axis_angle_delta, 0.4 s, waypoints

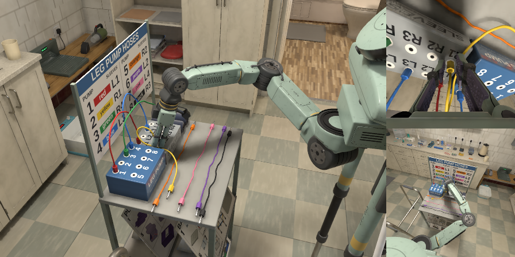R 802 -41 89, 27 10 -96, -35 94 0, 22. Camera 479 859 858, 17 -78 -60, -98 -20 -1

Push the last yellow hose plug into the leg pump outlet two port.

position: -6.5 -0.6 5.1; rotation: 0.44 0.28 -0.85 26.4
